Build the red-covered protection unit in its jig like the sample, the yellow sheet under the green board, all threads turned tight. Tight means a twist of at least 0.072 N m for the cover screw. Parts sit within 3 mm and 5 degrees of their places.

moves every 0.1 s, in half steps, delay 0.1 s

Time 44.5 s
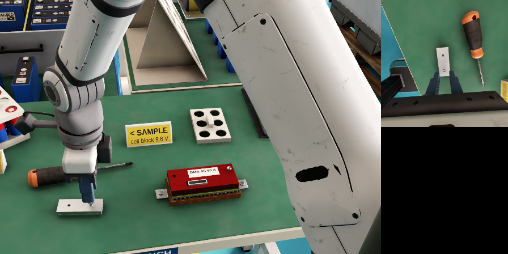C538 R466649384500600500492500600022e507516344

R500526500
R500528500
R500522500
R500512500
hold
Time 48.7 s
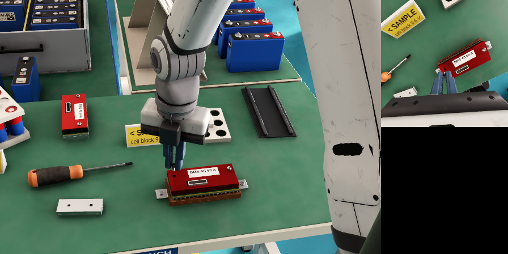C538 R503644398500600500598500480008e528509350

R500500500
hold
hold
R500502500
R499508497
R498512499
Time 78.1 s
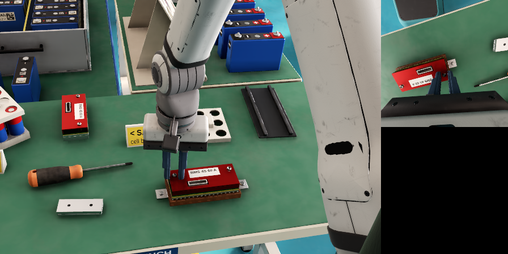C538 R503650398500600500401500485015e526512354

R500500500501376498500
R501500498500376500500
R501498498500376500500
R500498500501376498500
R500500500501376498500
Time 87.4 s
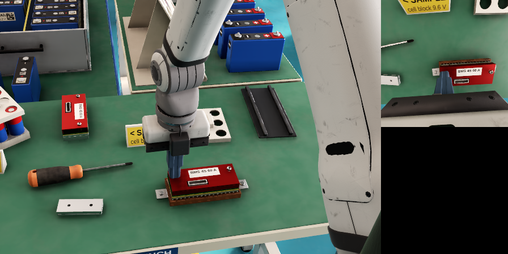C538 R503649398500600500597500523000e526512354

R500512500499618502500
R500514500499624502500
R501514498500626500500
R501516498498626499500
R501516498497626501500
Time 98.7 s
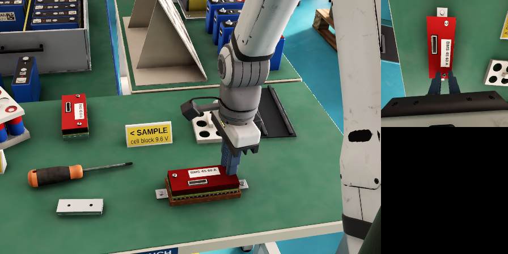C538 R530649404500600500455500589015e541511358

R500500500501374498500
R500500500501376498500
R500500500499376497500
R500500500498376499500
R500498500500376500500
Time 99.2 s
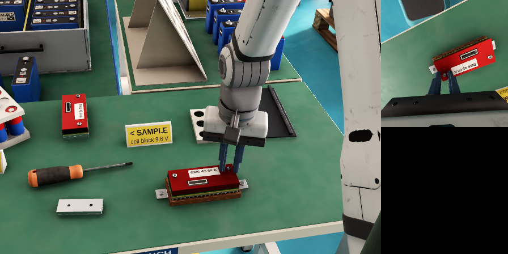C538 R530649405500600500400500498015e541511358

R501498498500376500500
R501500498501376498500
R500500500501376498500
R500500500500376500500
R500500500500376500500
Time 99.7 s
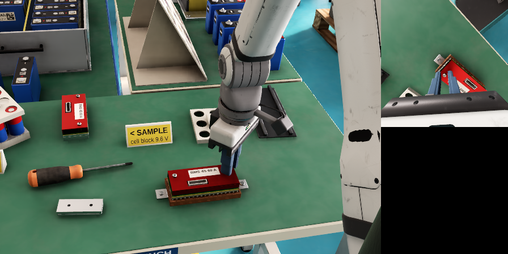C538 R530649404500600500459500409015e541511358

R500500500501376498500
R500500500501376498500
R500498500500376500500
R500500500500376500500
R500500500500402500500
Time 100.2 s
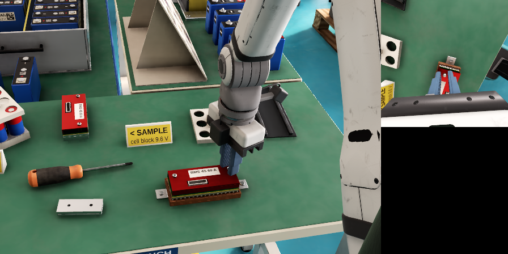C538 R530649404500600500565500424015e541511358

R500500500501450498500
R500498500
hold
hold
R500500500500500500485
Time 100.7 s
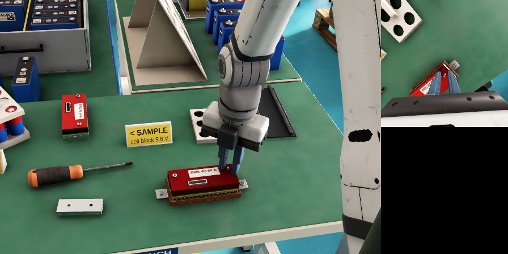C538 R530649404500600500591500459015e541511358

hold
hold
hold
R500500500499528502500
R500500500499576502500
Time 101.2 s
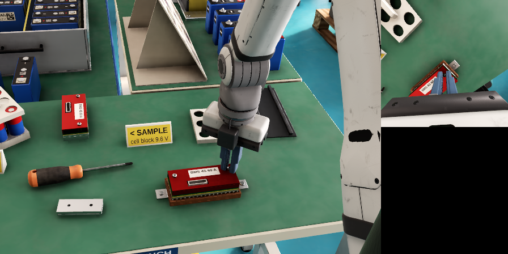C538 R530649405500600500591500459007e541511358

R500500500500610500500
R500500500500622500500
R500500500500624500500
R500500500499624502500
R500500500501624503500
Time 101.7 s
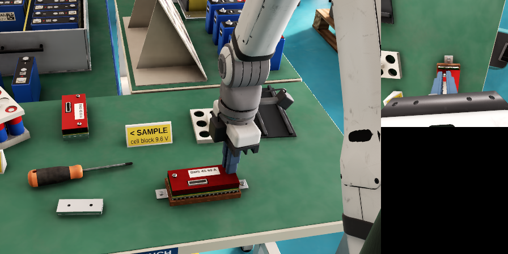C538 R530649404500600500524500403007e541511358

R500500500502624501500
R500500500500624500500
R500500500499624502500
R500500500499624502500
R500500500499624502500
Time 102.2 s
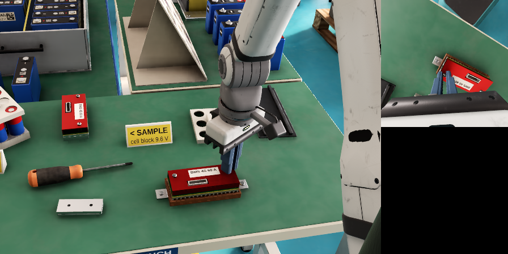C538 R530649404500600500423500437007e541511358

R500500500500624500500
R500500500500624500500
R500500500499624502500
R500500500499624502500
R500500500500624500500
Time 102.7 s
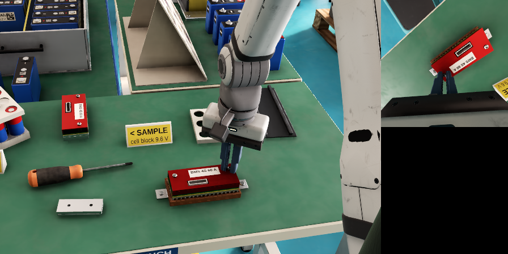C538 R530649404500600500409500542007e541511358

R500500500502624501500
R500500500502624501500
R500500500499624502500
R500500500499624502500
R500500500500624500500
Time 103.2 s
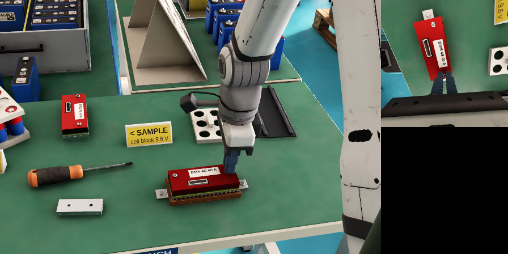C538 R530649405500600500499500600007e541511358

R500500500500624500500
R500500500500624500500
R500500500500598500500
R499500497500550500500
hold
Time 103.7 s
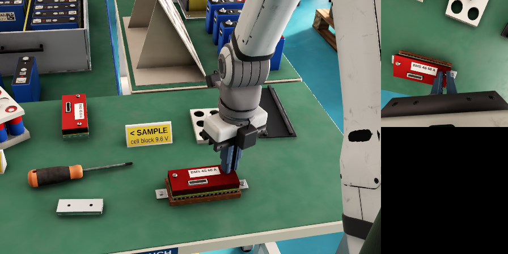C538 R530649405500600500587500550007e541511358

hold
R500500500
R500500500500500500510
R500500500500500500508
hold
hold
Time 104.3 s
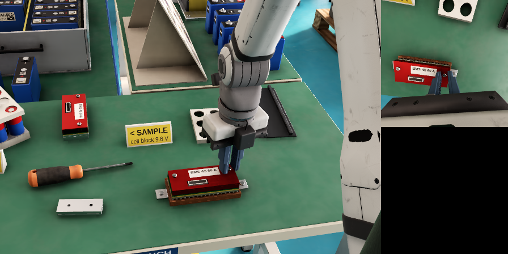C538 R530649404500600500590500545015e541511358

R500500500500472500500
R500500500500426500500
R500500500500390500500
R500500500500378500500
R500500500500376500500
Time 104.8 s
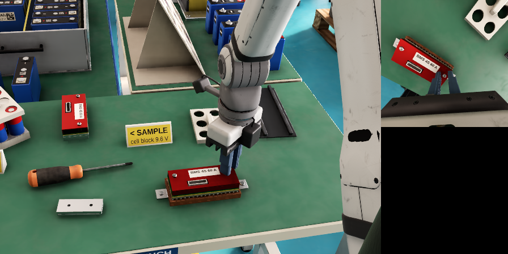C538 R530650404500600500551500586015e541511358

R500500500500376500500
R500498500500376500500
R500498500500376500500
R500500500501376498500
R500500500501376498500
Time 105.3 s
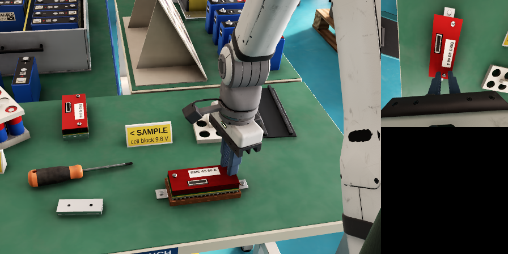C538 R530649404500600500445500583015e541511358

R500500500500376500500
R500498500500376500500
R501500498500376500500
R501500498501376498500
R500500500501376498500
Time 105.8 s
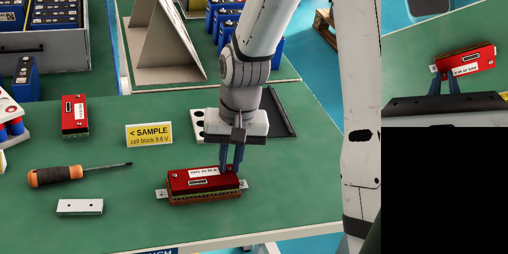C538 R530649404500600500401500486015e541511358

R500500500501376498500
R500500500500376500500
R500500500498376499500
R500498500501376498500
R500500500501376498500
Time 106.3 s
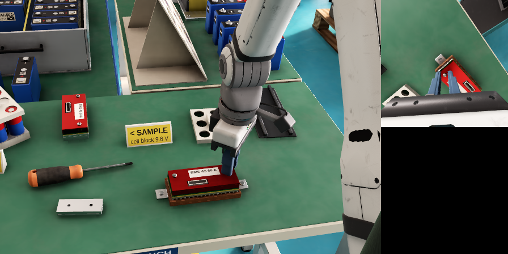C538 R530650405500600500469500405015e541511358

R500500500501376498500
R500500500500376500500
R500498500500376500500
R500498500501376498500
R500500500501402498500
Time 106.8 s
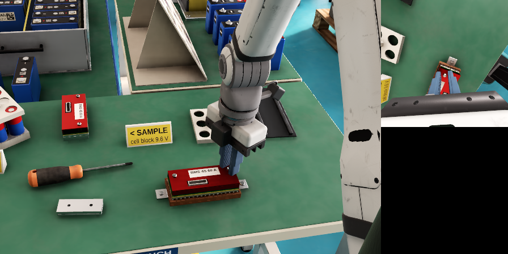C538 R530649405500600500573500431015e541511358

R500500500500450500500
hold
hold
hold
R498500499500500500485
hold
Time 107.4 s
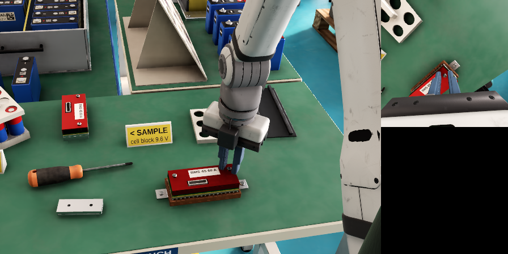C538 R530649405500600500591500459015e541511358

R501500498
hold
hold
hold
R500500500500528500500
R500500500500574500500
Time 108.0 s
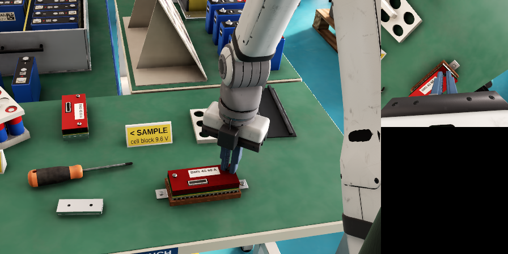C538 R530649404500600500591500459007e541511358

R500500500500610500500
R500500500499622502500
R500500500499624502500
R500500500500624500500
R500500500500624500500
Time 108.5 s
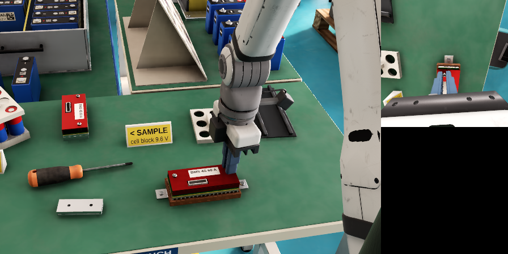C538 R530649404500600500524500403007e541511358

R500500500499624502500
R500500500499624502500
R500500500500624500500
R500500500500624500500
R500500500500624500500
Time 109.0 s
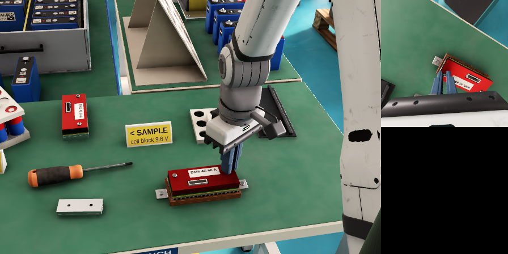C538 R530649405500600500423500436007e541511358

R500500500501624503500
R500500500501624503500
R500500500499624502500
R500500500500624500500
R500500500500624500500
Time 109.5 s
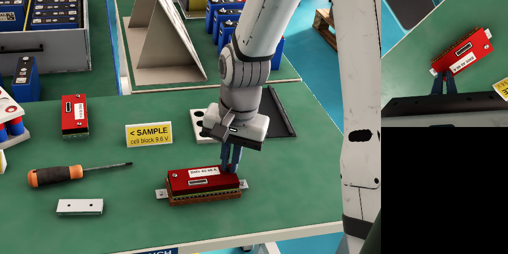C538 R530649405500600500409500542007e541511358

R500500500500624500500
R500500500499624502500
R500500500501624503500
R500500500502624501500
R500500500500624500500
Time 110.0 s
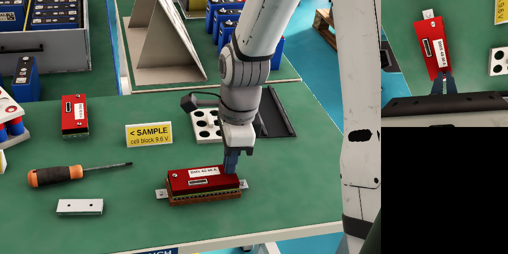C538 R530649405500600500499500600007e541511358

R500500500500624500500
R500500500500624500500
R500500500500598500500
R500500500500550500500
hold
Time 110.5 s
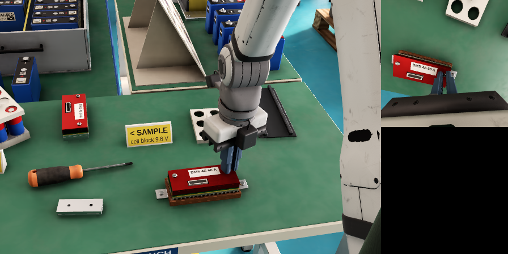C538 R530650404500600500587500550007e541511358

hold
R500500500502500501510
R500500500502500501508
hold
hold
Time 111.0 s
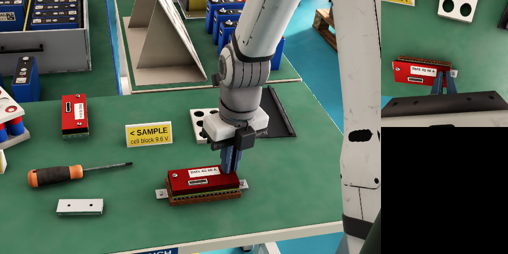C538 R530649405500600500590500545009e541511358

R500500500500492500500
R498500499500450500500
R498500499498404499500
R500500500498380499500
R500500500500376500500
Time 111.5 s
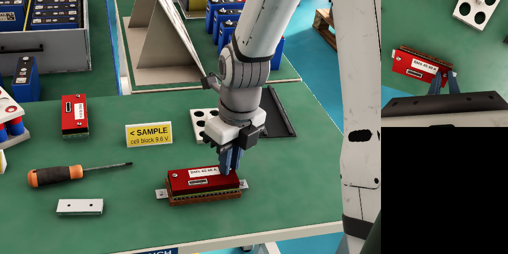C538 R529650404500600500569500572015e541511358

R501500498500376500500
R501498498501376498500
R500498500501376498500
R500500500500376500500
R500500500500376500500
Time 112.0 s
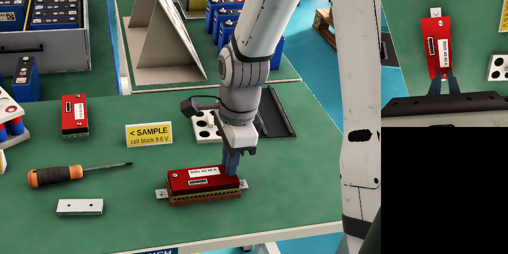C538 R530650404500600500465500594015e541511358

R500500500500376500500
R500500500500376500500
R500500500501376498500
R500500500501376498500
R500498500501376498500
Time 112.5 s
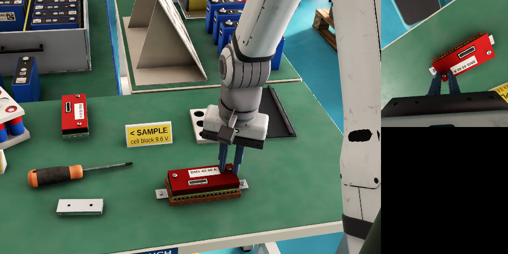C538 R530650404500600500400500509015e541511358

R500500500500376500500
R500500500498376499500
R500500500501376498500
R500498500501376498500
R501498498501376498500
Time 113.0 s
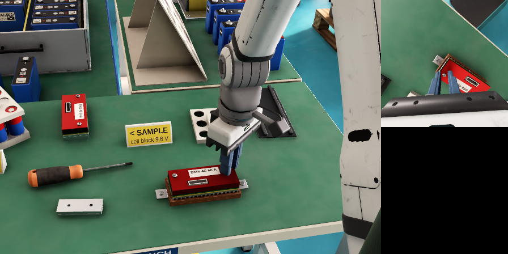C538 R529650405500600500449500414015e541511358

R500500500500376500500
R500500500500376500500
R500500500501376498500
R500500500501376498500
R500500500500384500500
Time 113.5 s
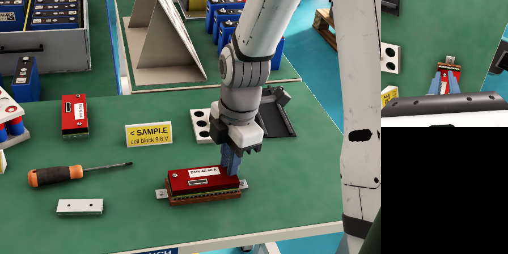C538 R530650405500600500556500417015e541511358

R500500500500426500500
hold
R501498498500496500500
R500498500500500500500
R500500500500500500485
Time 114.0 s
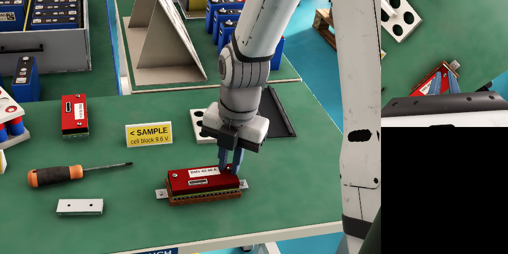C538 R530650404500600500591500459015e541511358

hold
hold
hold
R500500500500508500500
R500500500500550500500
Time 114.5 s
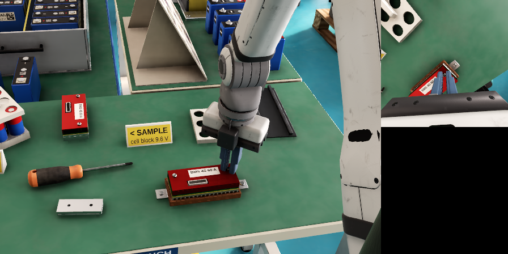C538 R530650404500600500591500459007e541511358

R500500500500596500500
R500500500500618500500
R500500500500624500500
R500500500499624502500
R501500498501624503500
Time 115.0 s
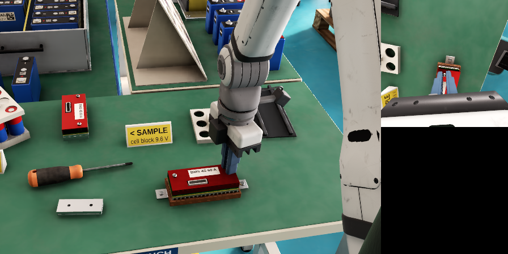C538 R529650404500600500535500406007e541511358

R501500498500624500500
R500500500500624500500
R500500500499624502500
R500500500501624503500
R500500500500624500500
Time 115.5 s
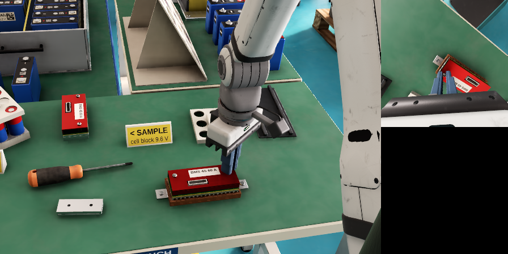C538 R530650404500600500430500428007e541511358

R500500500500624500500
R500500500499624502500
R500500500501624503500
R500500500501624503500
R500500500500624500500
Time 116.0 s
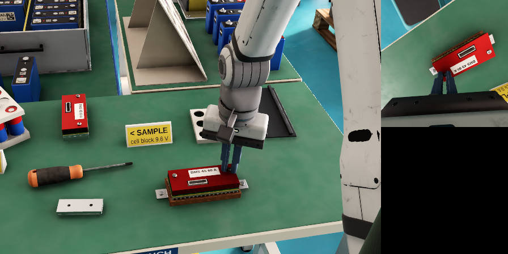C538 R530650404500600500405500532007e541511358

R500500500500624500500
R500500500499624502500
R498500499501624503500
R500500500502624501500
R500500500500624500500
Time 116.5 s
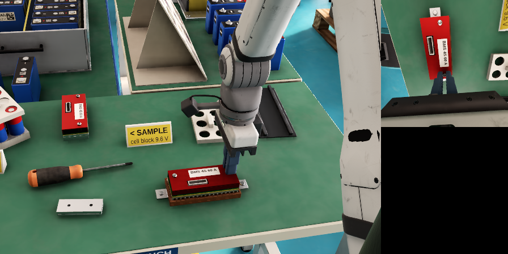C538 R530650404500600500488500599007e541511358

R500500500500624500500
R499500502500624500500
R499500502500616500500
R500500500500574500500
R500500500502530501500
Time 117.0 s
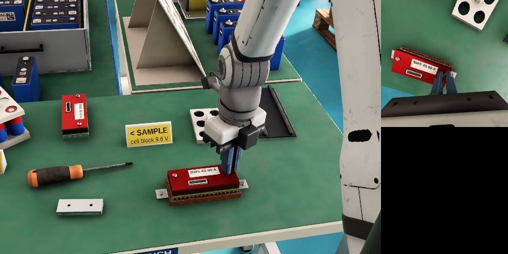C538 R530650404500600500583500556007e541511358

hold
R500500500500500500500
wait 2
R500500500500500500510
R500500500500500500508
hold
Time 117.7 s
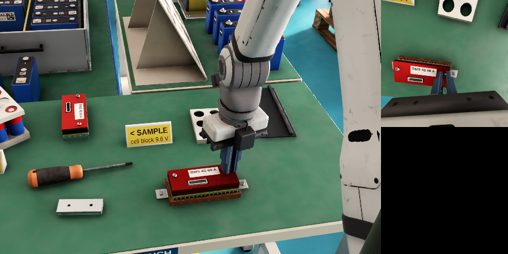C538 R530650404500600500590500544007e541511358

hold
R500500500500492500500
R500498500500450500500
R500496500500404500500
R500494500500380500500
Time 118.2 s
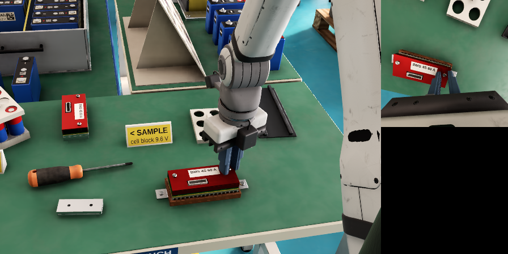C538 R530650404500600500576500564015e541511358

R500492500500376500500
R501494498501376498500
R501494498501376498500
R498496499498376499500
R500498500498376499500
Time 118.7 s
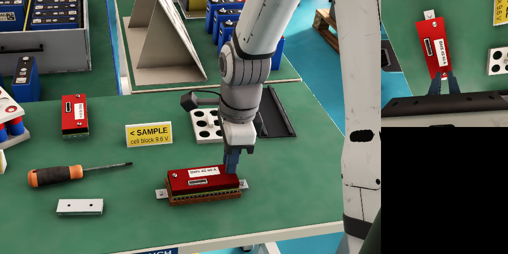C538 R530648404500600500475500597015e541510357

R500500500500376500500
R500500500500376500500
R500500500501376498500
R500500500501376498500
R500500500500376500500
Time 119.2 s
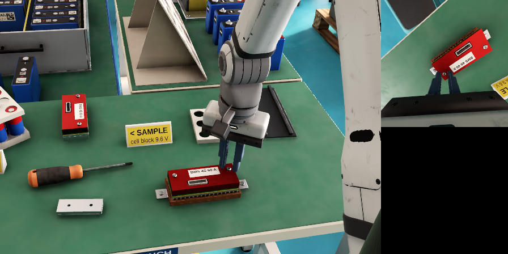C538 R530648404500600500402500520015e541510357

R500500500500376500500
R500500500500376500500
R500500500501376498500
R500498500501376498500
R501500498501376498500
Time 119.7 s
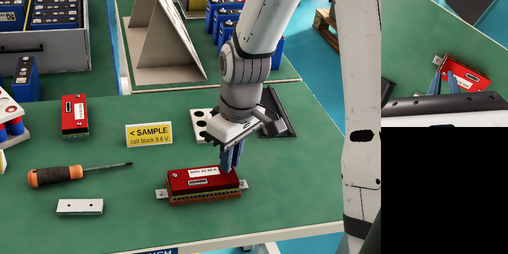C538 R530648405500600500440500420015e541510357

R501500498500376500500
R500500500500376500500
R500498500501376498500
R500500500501376498500
R500500500501376498500
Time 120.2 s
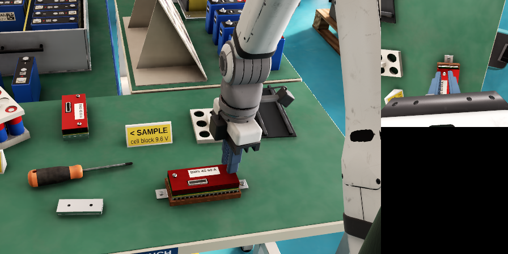C538 R530648404500600500546500411015e541510357

R500500500500376500500
R500498500500376500500
R500498500501384498500
R500500500501426498500
R498500499500472500500
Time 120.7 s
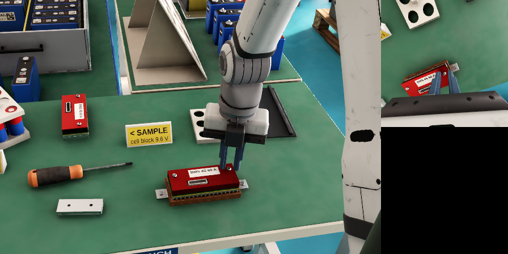C538 R530648404500600500600500497015e541510357

R500500500
hold
R500500500500500500485
hold
hold
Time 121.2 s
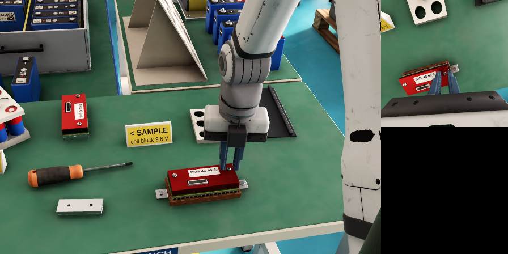C538 R530648404500600500600500503010e541510357

hold
hold
R501506498
R501512498500508500500
R500514500500550500500
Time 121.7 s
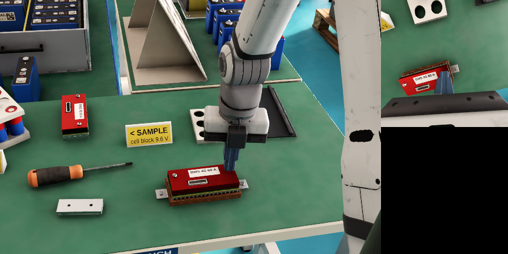C538 R530649404500600500600500502000e541510357

R500512500500596500500
R500512500499620502500
R500514500499624502500
R502514501499626502500
R502516501498626499500
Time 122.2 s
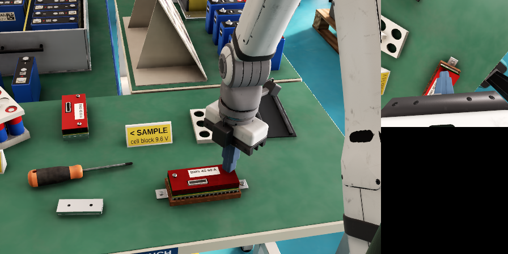C538 R529649404500600501564501423000e541510358

R502516501498626499500
R503516499499624502500
R503518499499626502500
R503518499497626501500
R501520498498626499500
